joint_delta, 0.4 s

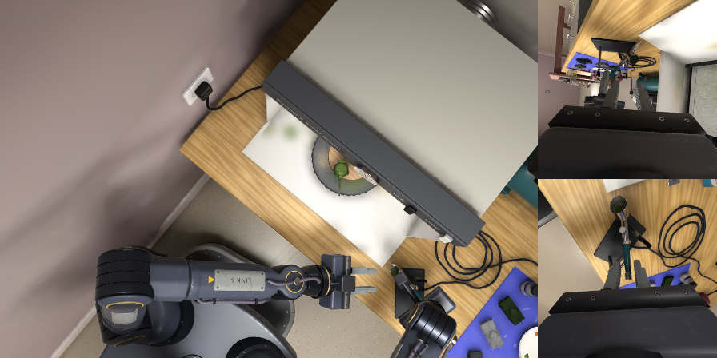R joints -31 9 -44 100 -28 61 108, 424 -385 92, 13 -22 -97, 92 -33 20, 23. L joints -39 35 14 103 -102 2 80, 410 -242 128, 39 -78 -50, 90 45 0, 28. Torso joints 307. Camera 423 17 1190, 7 4 -100, 49 -87 0

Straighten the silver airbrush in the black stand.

R500500500500500500500477
